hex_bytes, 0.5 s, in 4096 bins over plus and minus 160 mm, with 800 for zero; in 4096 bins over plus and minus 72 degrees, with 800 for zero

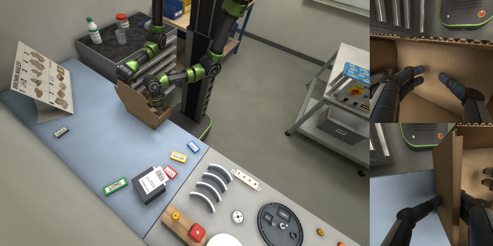R -286 830 730, 18 97 -14, 77 -23 -59, 2, tips 0 12 137, 12 31 145, -12 31 146. L -155 833 665, -35 91 24, 72 42 -55, 26, tips 0 22 145, 12 -21 146, -12 -21 146. Base. Camera 1711, 5 82 57, 100 -7 0

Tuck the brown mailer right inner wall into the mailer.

7FD7FD80D800800800FFF8007D882380083B81A80083481A80679B73880080080085C8008497E78007D67FF8007CB801800800800
